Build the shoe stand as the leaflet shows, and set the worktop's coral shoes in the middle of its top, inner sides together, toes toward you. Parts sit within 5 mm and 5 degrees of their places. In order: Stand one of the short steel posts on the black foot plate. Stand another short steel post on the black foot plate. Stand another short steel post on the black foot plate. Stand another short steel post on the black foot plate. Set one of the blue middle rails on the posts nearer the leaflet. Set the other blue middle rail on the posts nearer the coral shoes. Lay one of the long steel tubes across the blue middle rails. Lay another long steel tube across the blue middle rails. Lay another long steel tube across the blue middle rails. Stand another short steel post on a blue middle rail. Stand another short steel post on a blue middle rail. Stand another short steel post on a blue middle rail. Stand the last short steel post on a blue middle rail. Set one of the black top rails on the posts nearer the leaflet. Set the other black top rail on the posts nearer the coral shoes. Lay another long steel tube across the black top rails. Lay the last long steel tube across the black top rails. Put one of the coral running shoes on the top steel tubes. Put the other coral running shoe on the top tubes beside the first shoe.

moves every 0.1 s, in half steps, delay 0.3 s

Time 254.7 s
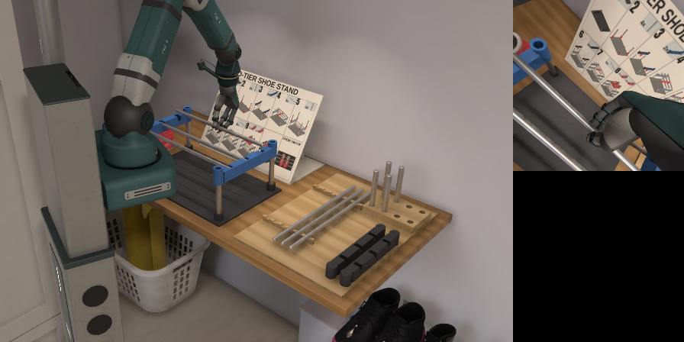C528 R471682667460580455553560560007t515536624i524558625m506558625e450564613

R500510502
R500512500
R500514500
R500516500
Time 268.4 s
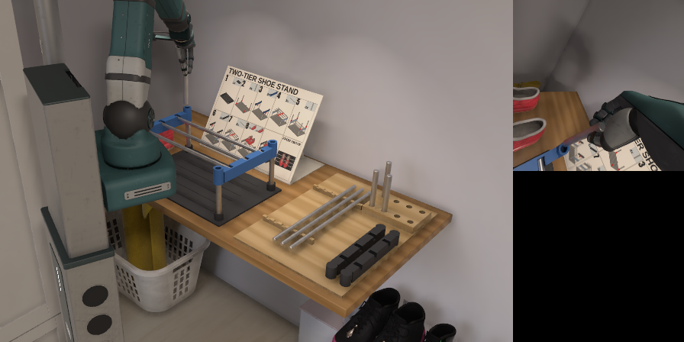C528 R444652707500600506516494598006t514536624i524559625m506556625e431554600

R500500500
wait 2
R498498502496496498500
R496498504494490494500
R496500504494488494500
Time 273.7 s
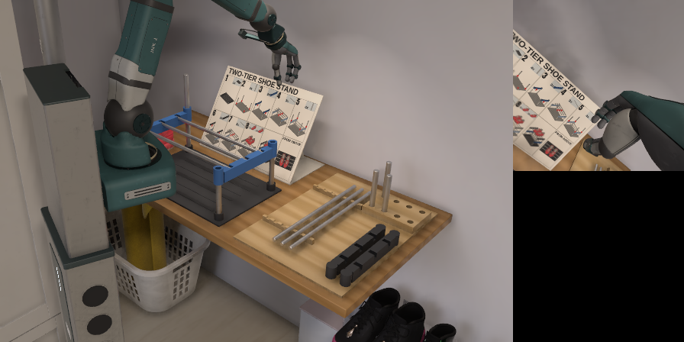C528 R525644665502600499571500570030t515524624i523569626m506569625e448553588

R597532449500518498500
R593540451500518500500
R591548451500516500500
R589550452500516498500
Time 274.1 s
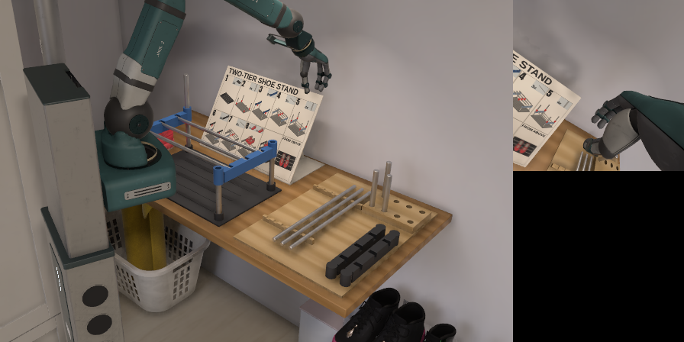C528 R546646655501600499581500559030t515524624i523569626m506569625e458557589

R589550452500516498500
R589550452500514498500
R586550454500514500500
R586550454502514500500
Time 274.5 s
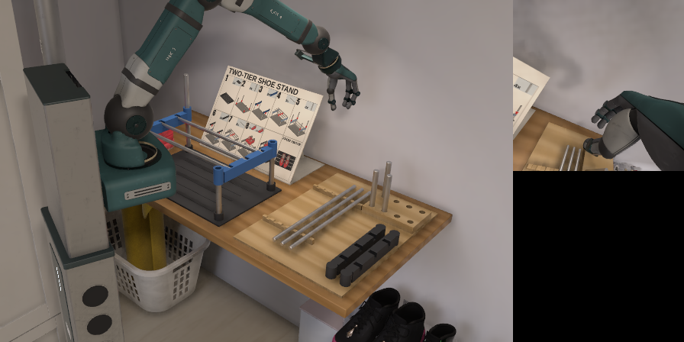C528 R565656645500600499588500548030t515524624i523569626m506569625e471564591

R586550454502514498500
R582554454500512498500
R568558463500508498500
R549562475500506498500
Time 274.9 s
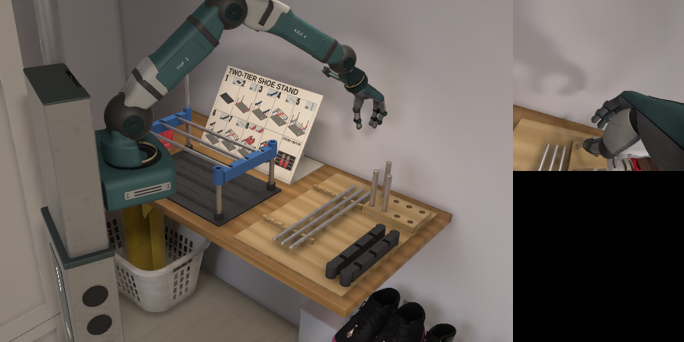C528 R584666635499600499593501538030t515524624i523569626m506569625e485575591

R527554485
R510542495
R502522498
hold
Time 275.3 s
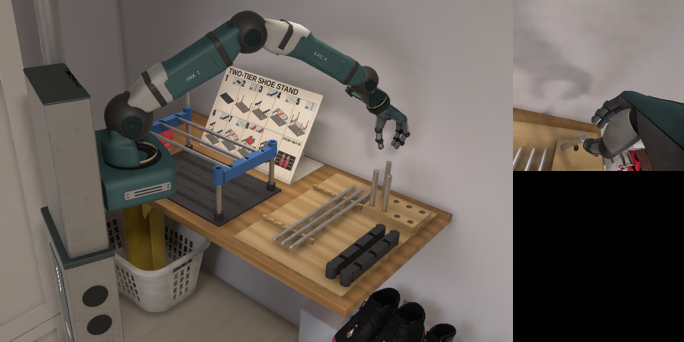C528 R598678627499600500595501531030t515524624i523569626m506569625e496589590

hold
hold
hold
R500514500
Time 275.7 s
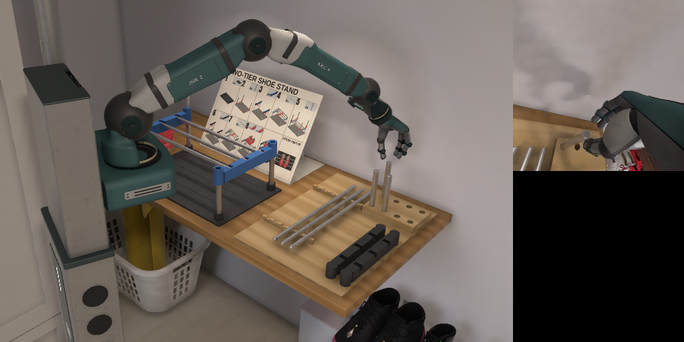C528 R599684627500600500595500531030t515524624i523569626m506569625e498592590

R500530500
R500538500
R498538500
R498534500
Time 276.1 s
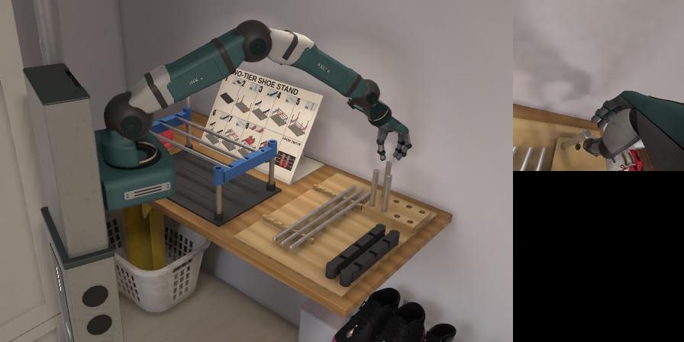C528 R599686627500600500595500531030t515524624i523569626m506569625e498593590

R500528500
R500516500
hold
R500500498
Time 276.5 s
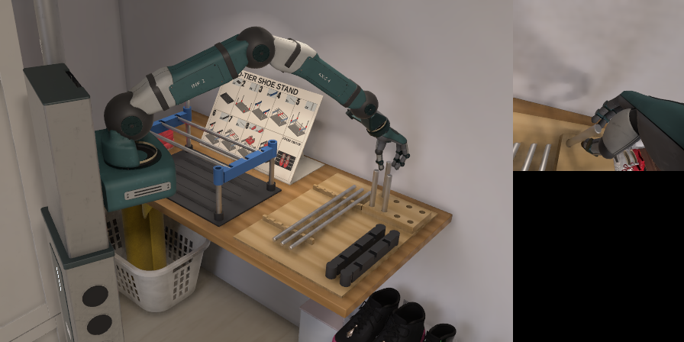C528 R599694627500600500595500531030t515524624i523569626m506569625e500597591

hold
R500500500
hold
hold
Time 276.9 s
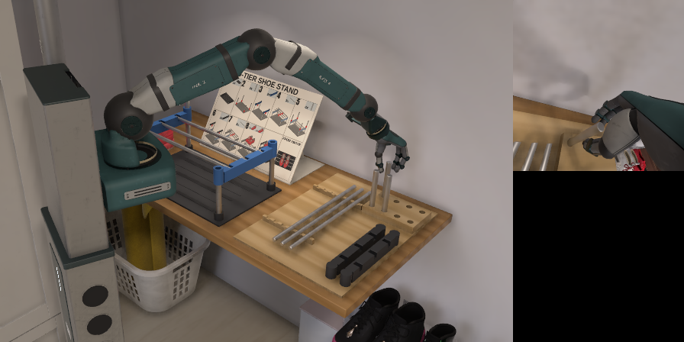C528 R599695627500600500595500531030t515524624i523569626m506569625e500598591

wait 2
Rt500505500i500494500m500495500
hold
Rt500505500i500494500m500495500
Rt500505500i500494500m500495500
Rt500504500i500494500m500495500
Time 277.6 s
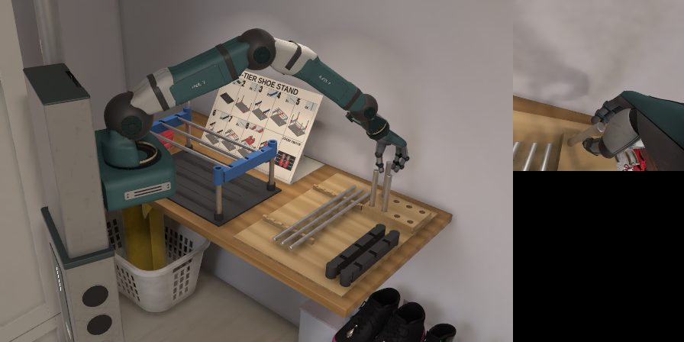C528 R599695627500600500595500531025t515527624i523566626m506567625e500598591

Rt500505500i500494500m500495500
Rt500505500i500493500m500495500
Rt499500500i500499499m500495500
Rm500495500
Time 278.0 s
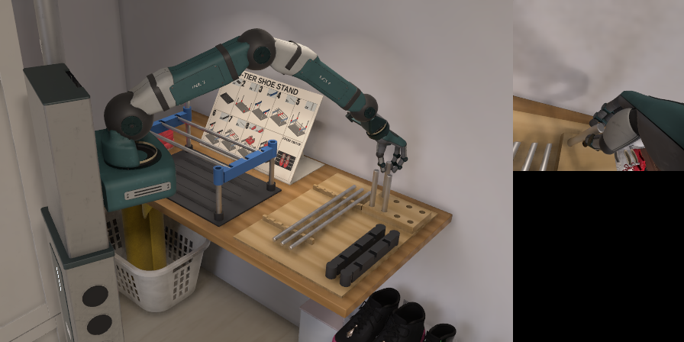C528 R599695627500600500595500531013t515532625i524559626m506561625e500598591

Rt501507498i499494498m500499499
Rt502516495i499491498m500497497
Rt502519494i498489498m500495497
R500488500i498490497m500494497
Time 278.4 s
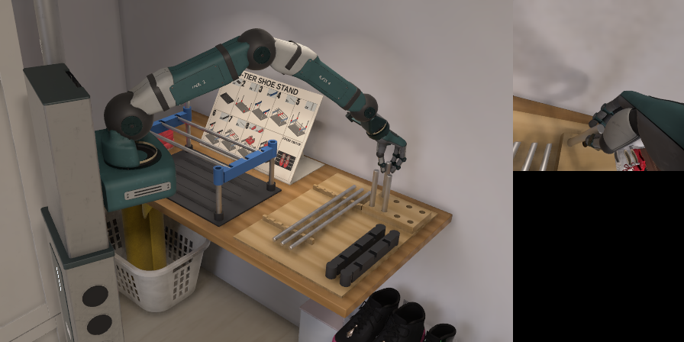C528 R599695627500600500595500531010t515531625i524557625m506556626e500598591

R500468500t502516495
R500444500
R498424500t503516495
R498412500t504518494i497490496m499493497
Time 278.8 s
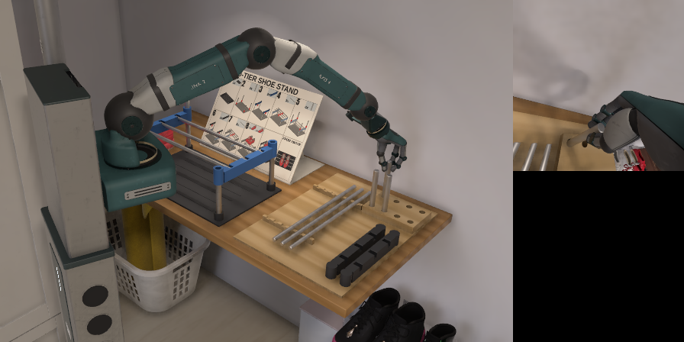C528 R599693627500600500595500531007t514534624i525556626m506557625e500597591

R498406500t504516495i497491496
R492404500
R480404501m500494497
R462410500500498500500
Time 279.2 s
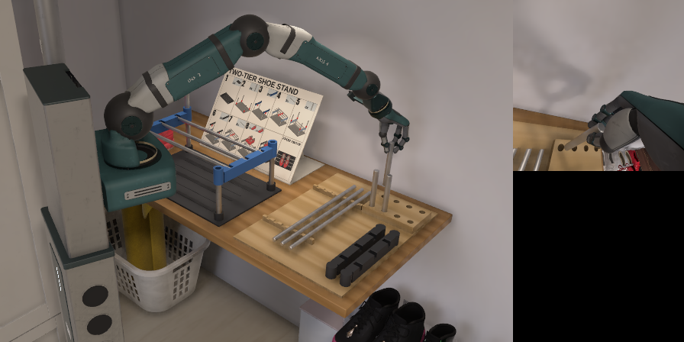C528 R599677627500600500595500531006t514535624i525555626m506556625e496590590

R440422501t503517494i498489496
R422440502500496500500
R408460501500496500500t503519494i497488496m500493497
R400476501500494500500t504521493m499492496
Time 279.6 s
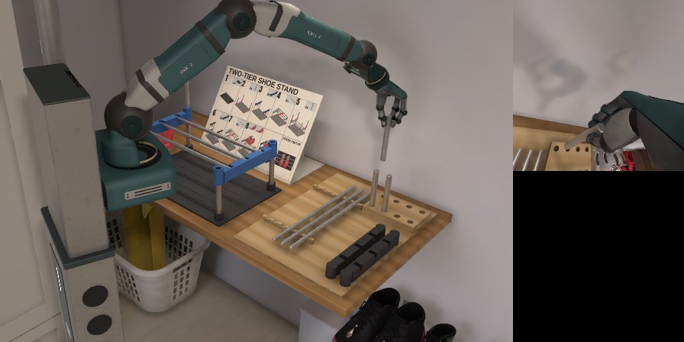C528 R593657627501600500595499532007t515534624i524556626m506556625e488578588

R396484501500494500500t504521492i496487495m499491496
R396490503500494500500
R396490505500492500500i496486494
R396492507500492500500
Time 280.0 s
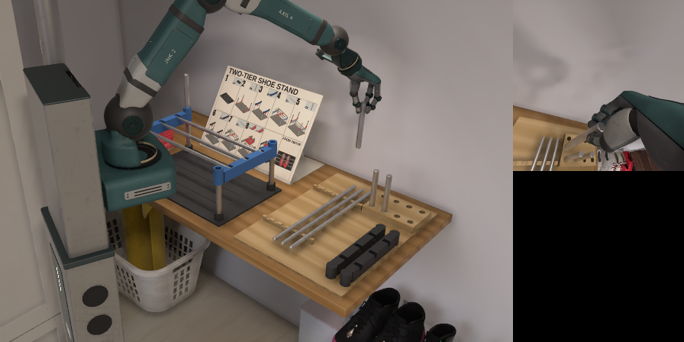C528 R573648627502600501593498536006t515535624i525556626m506556625e472563584

R395492509500490500500
R397494515500488500500
R397494521502486500500
R400498533502484500500
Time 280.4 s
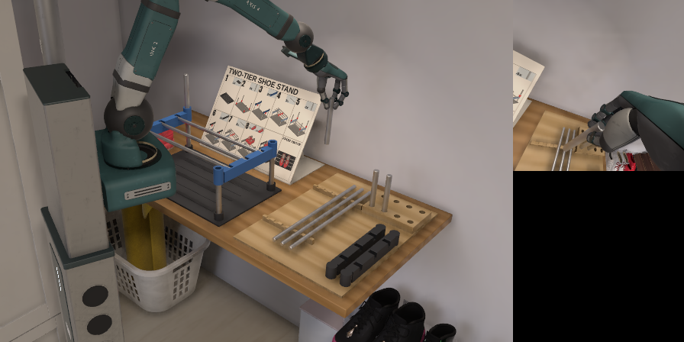C528 R550646628503600502591496541005t515536624i526556626m505556625e455553580

R406502545502482500500
R415508554500480502500
R427514556500480502500
R447522547502484500500
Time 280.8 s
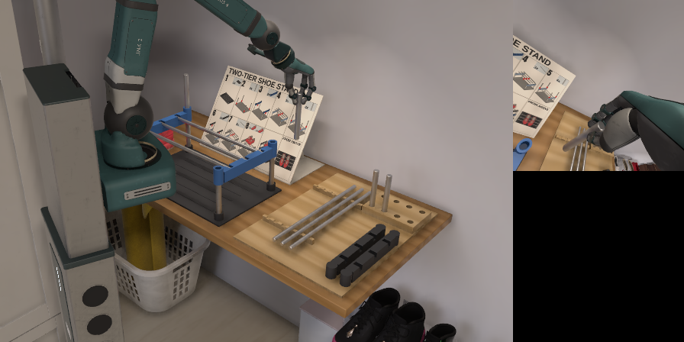C528 R529645633505600503586494550005t515536624i526556626m505556625e440549575

R468528532502490500500i495485494
R483524517t504517494i495486494m500494496
Rt503514495i496487495m500495497
hold
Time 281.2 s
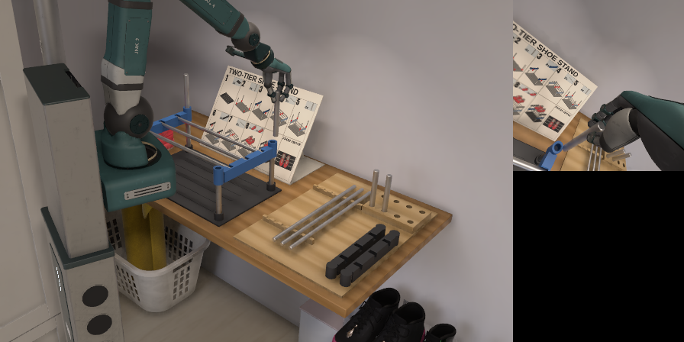C528 R515649642505600504579494561005t515536624i526556626m505555625e435548574

Rm501495498
R500500502
hold
hold
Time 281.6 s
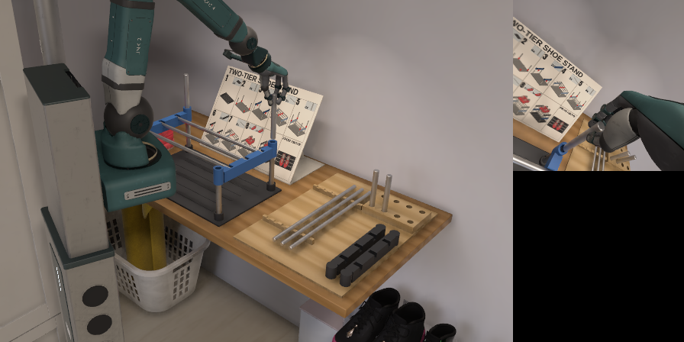C528 R514651643504600505578494562006t515536624i525557626m505555624e436548575

hold
R500506502
R500514502
R500516502
R500516500
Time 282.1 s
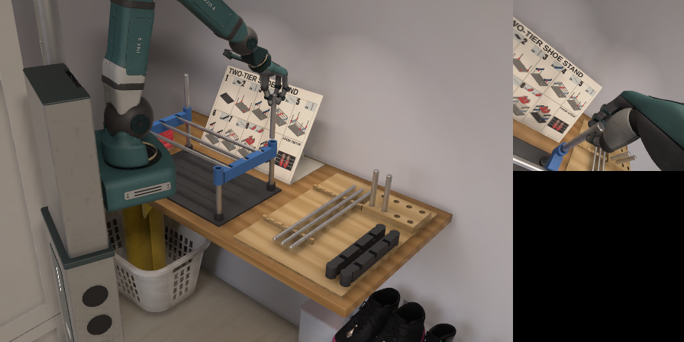C528 R514651644504600505578494562006t516535624i525557626m506556625e436548575

R500516500
R500520500
R500522500
R498520500
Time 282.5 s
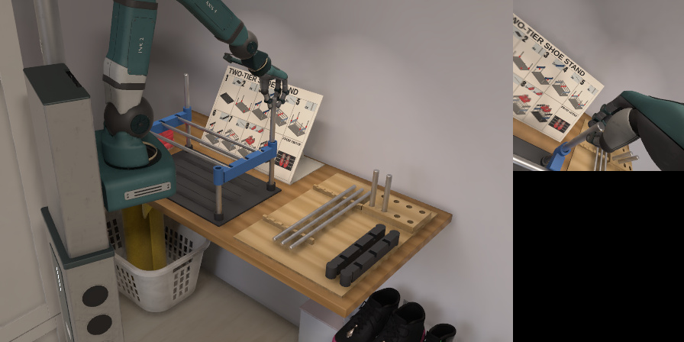C528 R514654644504600505578494562006t516535624i525557626m506556625e438549577

hold
hold
R500500500
hold
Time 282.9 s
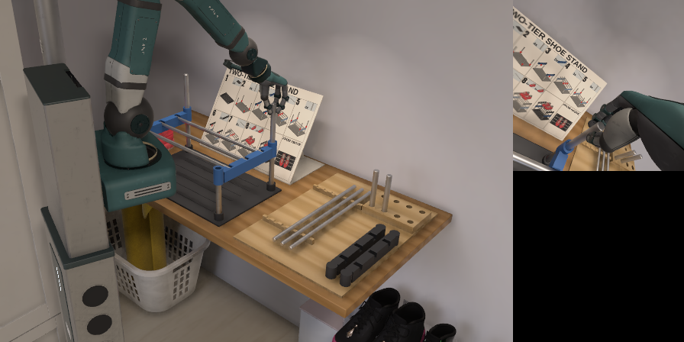C528 R514659644504600505578494562006t516535624i525557626m506556625e440549579

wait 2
Rt501507498i498493498m500497499
Rt500501500i500499500m500499500
Rt500498500i500502500m500502500
Rt500496500i500504500m500504500
Rt500490500i500509499m500511500
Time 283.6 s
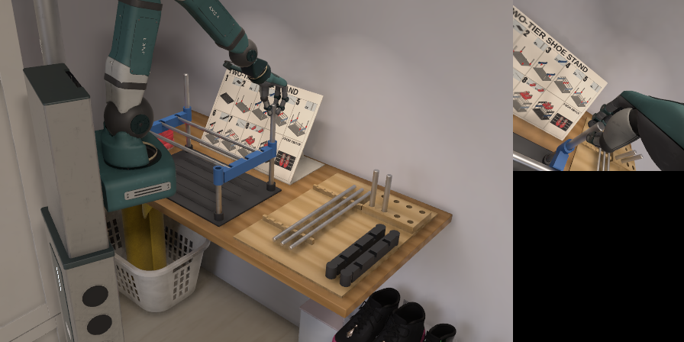C528 R514659644504600505578494562006t516535624i525557627m506556625e441550579

Rt500488499i499514498m500513499
Rt500494500i499509499m500509500
Ri499504500
Ri499499500
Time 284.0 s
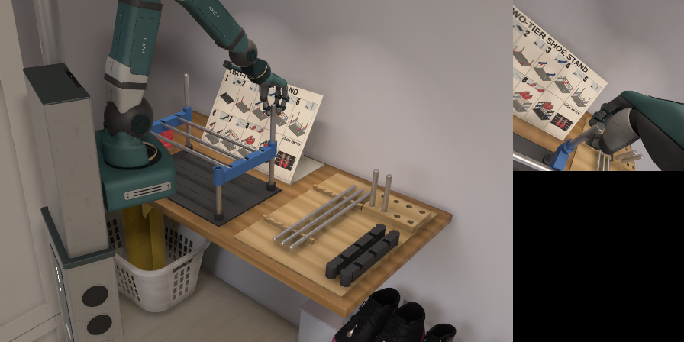C528 R514659644504600505578494562016t516530625i525562627m506561625e441550579

hold
R500490500m500499500
R500470500
R502450498
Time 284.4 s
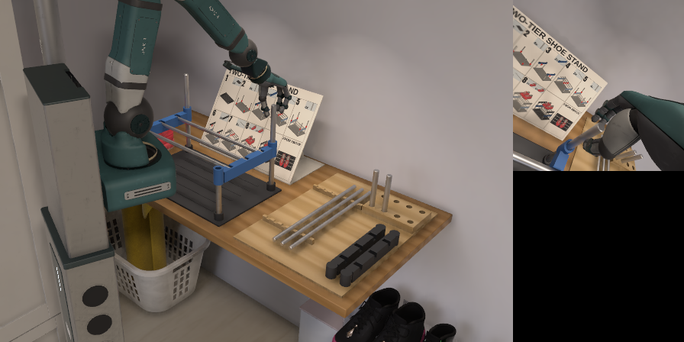C528 R514659644504600505578494562032t515524624i524570626m506570625e441550579

R504434496
R525440489498506500500
R559462473498512502500
R584490462498518502500
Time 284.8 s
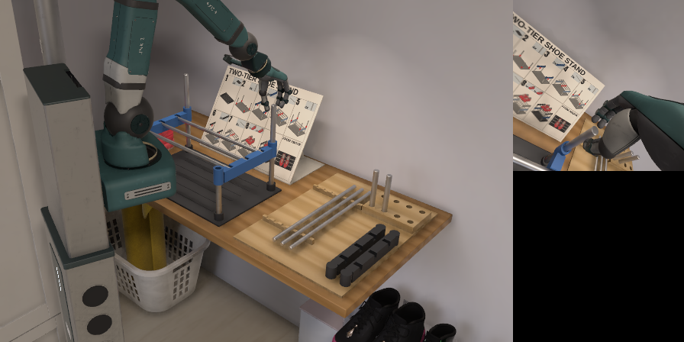C528 R514653644504600505578494562030t516524625i524570625m506569625e437549576

R592512459500520500500
R590526457500518500500
R590534457498516500500
R590540457498516500500
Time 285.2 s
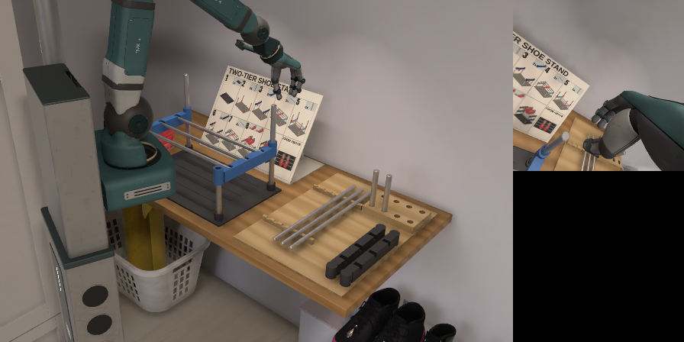C528 R525644639503600503583495555030t516524625i524570625m506569625e438549575

R590542455498516500500
R588540454498514500500
R588542456498514500500
R588542456500514500500
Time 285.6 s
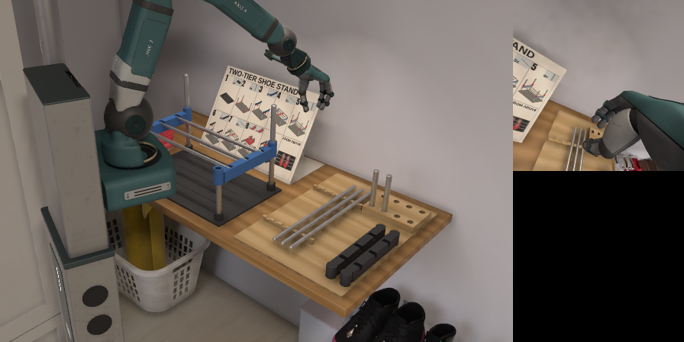C528 R544651631503600502590497544030t516524625i524570625m506569625e452552580

R588542454500514500500
R588542454498512500500
R588542456498510500500
R588542458500510500500
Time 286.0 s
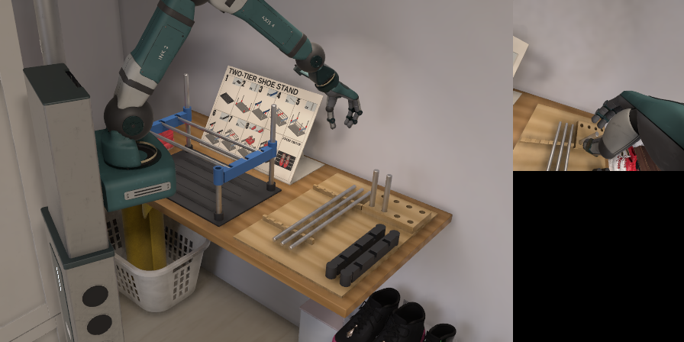C528 R563660622501600501594498534030t516524625i524570625m506569625e467560583

R586544458500510500500
R576548462500508498500
R558556471500506498500
R535556482
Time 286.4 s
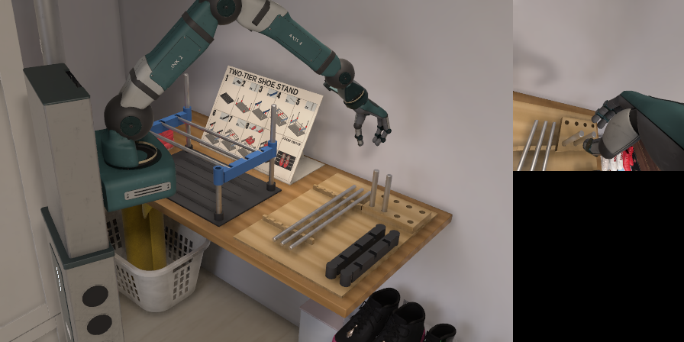C528 R582669613500600500597500526030t516524625i524570625m506569625e482570582

R516546491
R506528496500500498500
hold
hold
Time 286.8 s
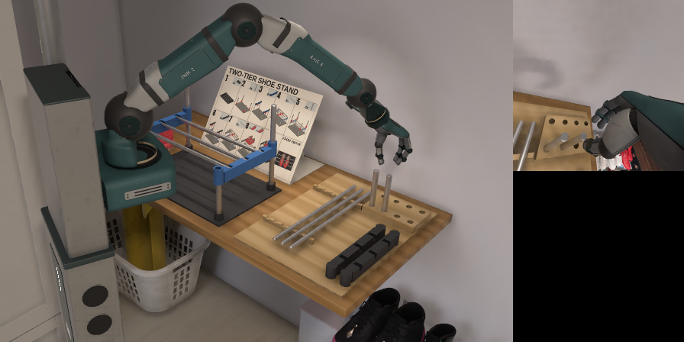C528 R595680607499600500598501521030t516524625i524570625m506569625e493582582

hold
R500502500
hold
hold
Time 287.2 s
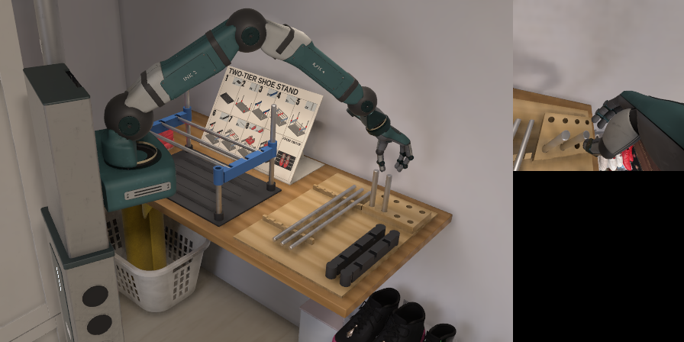C528 R596684607500600500598500521030t516524625i524570625m506569625e495584582

hold
R498514500
R500530500
R500538500
R500538500
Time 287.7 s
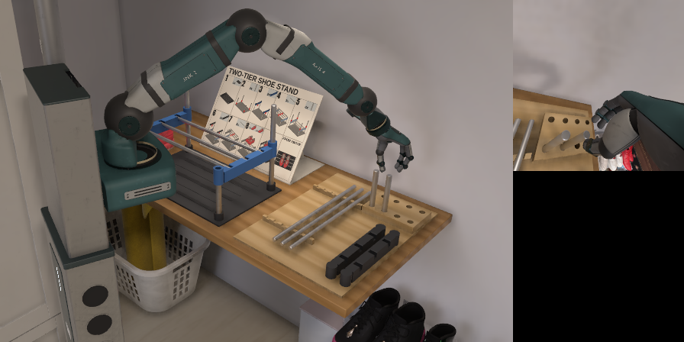C528 R596684607500600500598500521030t516524625i524570625m506569625e495584582

R500534500
R500528500
R500516500
hold
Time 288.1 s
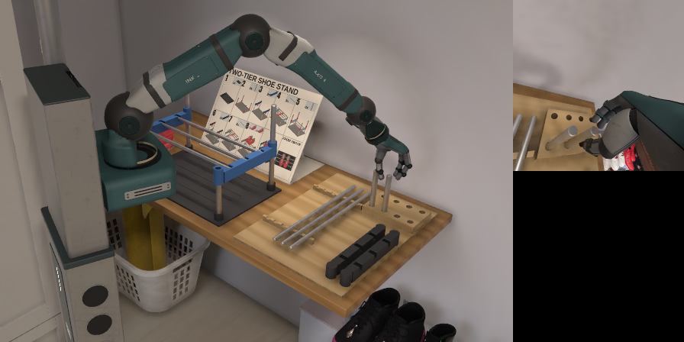C528 R595691607500600500598500521030t516524625i524570625m506569625e497588582

hold
Rt500505500i500496500m500496500
hold
Rt500505500i500495500m500495500
Rt499505500i500495500m500495500
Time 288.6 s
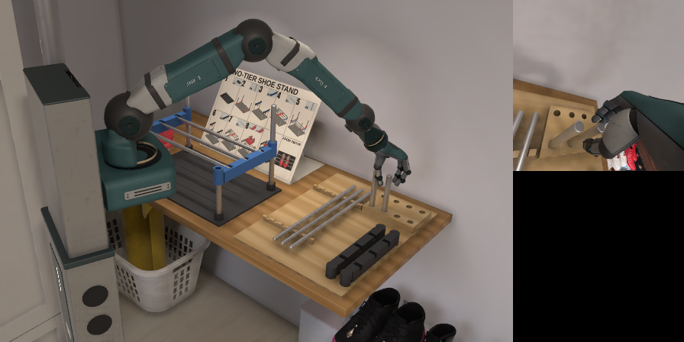C528 R595695607500600500598500521030t516524625i524570625m506569625e499590583

Rt499504500i500495500m500495500
Rt500505500i500495500m500495500
Rt500505500i500495500m500495500
Rt500505500i500495500m500495500
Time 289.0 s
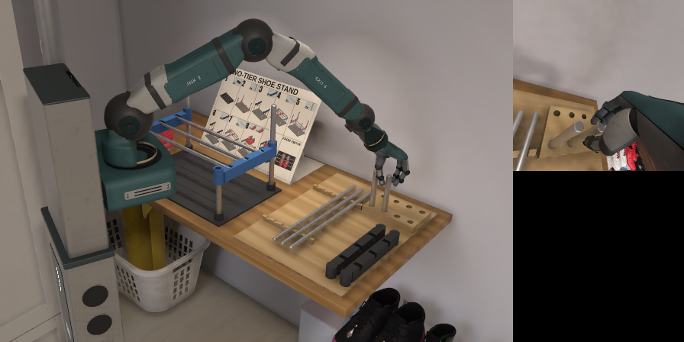C528 R596695607500600500598500521019t515530625i524564625m506563625e499590583

Rt500500499i500499500m500495500
Rt501508497i499497498m500497498
Rt502517494i499493497m499495496
hold
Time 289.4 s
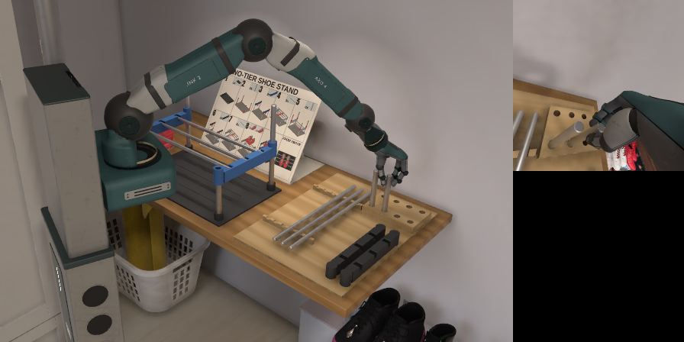C528 R596695607500600500598500521010t515533625i524559626m506558626e499590583

R500496500i499493498
R500478500m500494498
R500456500i498492497
R498430500t501514495
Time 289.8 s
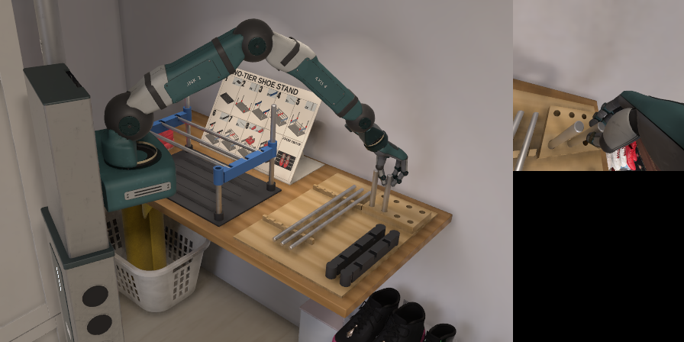C528 R596695607500600500598500521007t516536624i524559625m506557624e499590583

R500412500m500493497
R498404500t501515495i498492497
R494400500i498491497
R482400501t501516494
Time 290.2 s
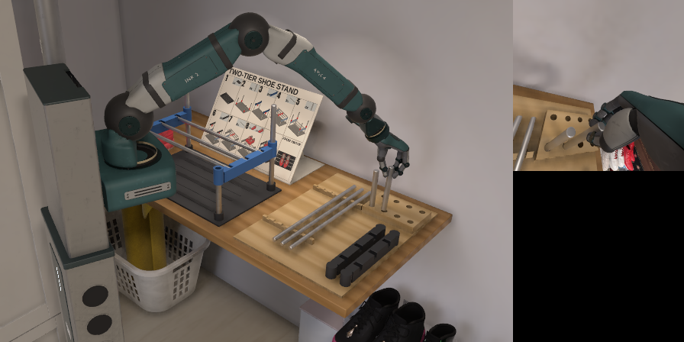C528 R596686607501600500598500521007t516536624i524558625m506557625e496585582

R466406502
R442420503500498500500t501517493m500492496
R420436504500496500500t501519493i497489496
R406458505500494502500
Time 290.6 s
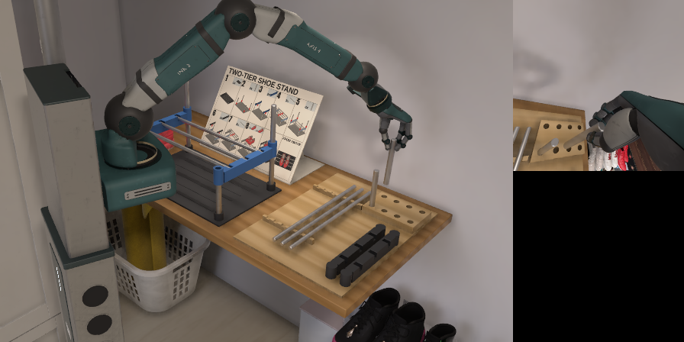C528 R594665607501600500598499521007t516536624i524558625m506557625e488575580

R398476507500494502500m499491496
R394488507500494500500i498489496
R394492507500494500500
R392492506500494502500
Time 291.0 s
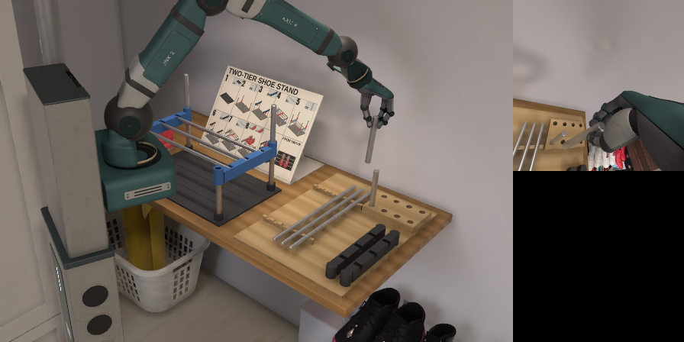C528 R577651608501600500597499524007t516536624i524559625m507557625e472561578

R392492506500492502500
R392492506500492502500
R394492507500492502500
R393494511500490502500
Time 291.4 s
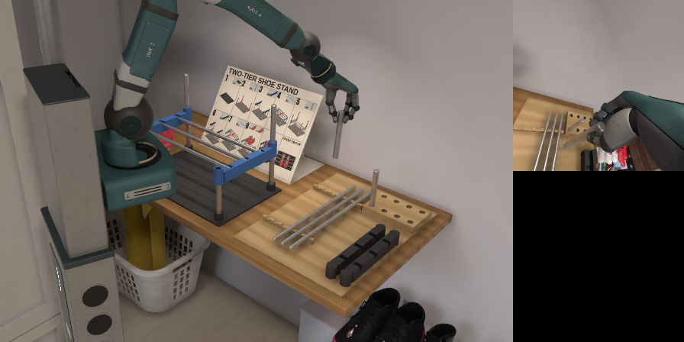C528 R554648609502600501596498528006t515537624i524558625m506557625e453552575

R391494512500488500500
R391494516500486500500
R395496521500484502500
R403498525498482506500
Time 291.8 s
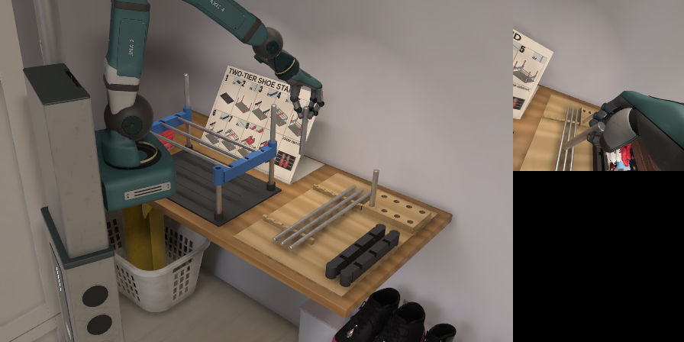C528 R531646610502600501594498534006t515537624i524558625m506557625e434548570

R412498528495482512500
R422498530491482520500
R432498531487482523500
R434500535485480523500
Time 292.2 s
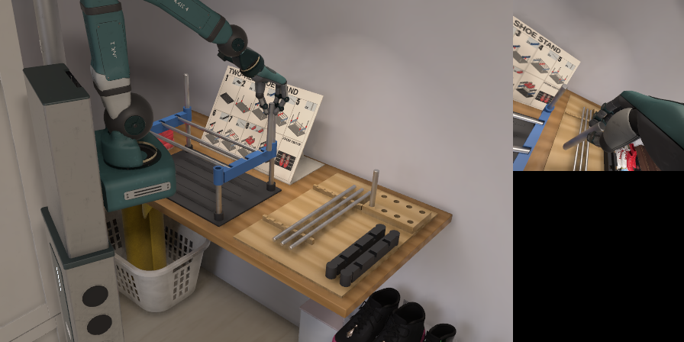C528 R509645613502600501589498545006t515537624i524558625m506557625e416548562

R432500539485478521500
R428500540487476517500
R424500544489474513500
R419502548491470512500
